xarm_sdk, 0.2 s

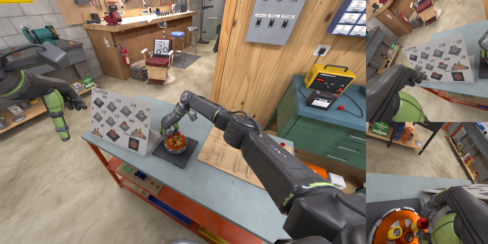R 597 -62 115, 1 0 -100, -12 99 0, 22, tips 15 28 124, 24 65 126, 6 65 125, -10 40 66, -22 39 59. L 424 194 426, 0 -1 -100, -100 0 0, 96, tips 15 12 123, 21 -106 124, 4 -106 125, -13 -107 122, -28 -104 102. Base. Camera 106 -17 657, 72 -17 -67, -22 -97 0
right.set_servo_cartesian([596.7, -62.1, 114.9, 179.9, 0.4, -173.1])
right.set_gripper_position(195)
right.move_thumb(14.6, 28.0, 124.0)
right.move_index(24.1, 65.1, 125.6)
right.move_middle(6.3, 65.0, 125.3)
right.move_ring(-9.8, 40.1, 65.7)
right.move_little(-21.6, 38.8, 59.5)
left.set_servo_cartesian([424.1, 193.9, 426.4, 179.8, -0.3, -90.0])
left.set_gripper_position(850)
left.move_thumb(15.0, 12.0, 123.1)
left.move_index(21.1, -105.6, 124.2)
left.move_middle(4.0, -106.2, 125.3)
left.move_ring(-12.6, -106.9, 121.5)
left.move_little(-28.2, -104.4, 102.2)
base.move(0.0, 0.0, 0.0)

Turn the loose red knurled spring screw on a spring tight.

right.set_servo_cartesian([597.1, -62.7, 114.6, 179.9, 0.3, -176.1])
right.set_gripper_position(120)
right.move_thumb(15.4, 31.4, 124.0)
right.move_index(24.1, 59.1, 125.6)
right.move_middle(6.3, 60.9, 125.2)
right.move_ring(-9.8, 39.9, 65.2)
right.move_little(-21.4, 38.8, 59.5)
left.set_servo_cartesian([424.1, 194.2, 426.3, 179.8, -0.3, -90.0])
